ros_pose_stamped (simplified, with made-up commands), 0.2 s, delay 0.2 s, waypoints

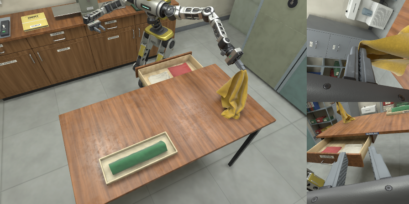R 443 -202 1001, 0 100 -9, 100 0 0, 37. L 225 924 1081, 33 89 -32, -2 -33 -94, 2. Base. Camera 1278 1130 1845, -48 -43 -76, -67 74 1
right_pose: {position: {x: 0.4425, y: -0.2019, z: 1.0006}, orientation: {x: -0.523, y: -0.520, z: -0.478, w: 0.477}}
right_gripper: {position: 0.0372}
left_pose: {position: {x: 0.2253, y: 0.9242, z: 1.0805}, orientation: {x: -0.804, y: 0.103, z: -0.132, w: 0.570}}
left_gripper: {position: 0.0018}
base: {forward: 0.0000, left: 0.0000, turn_left: 0.000}

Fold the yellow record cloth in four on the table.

right_pose: {position: {x: 0.4428, y: -0.2022, z: 1.0004}, orientation: {x: -0.527, y: -0.517, z: -0.481, w: 0.473}}
left_pose: {position: {x: 0.2284, y: 0.8881, z: 1.1386}, orientation: {x: -0.813, y: 0.043, z: -0.184, w: 0.551}}
left_gripper: {position: 0.0000}
base: {forward: 0.0001, left: 0.0000, turn_left: 0.000}
